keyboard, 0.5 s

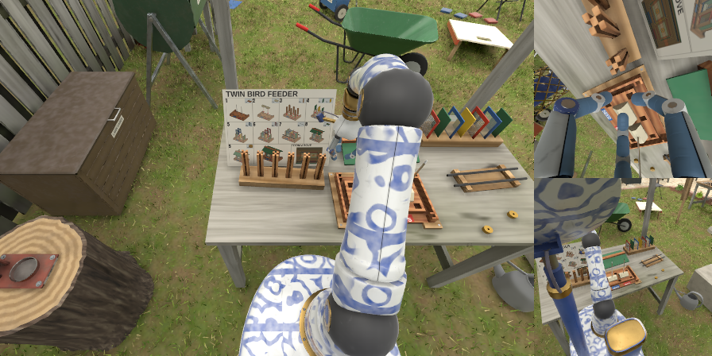R 248 612 545, 0 99 -11, 84 6 53, 31, tips 0 -26 146, 19 11 145, -19 11 145. Base. Head 0 54. Camera 1593, 0 81 59, 100 0 0

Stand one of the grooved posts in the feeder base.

> a42 r10 w2 i5 q40 j3 z9
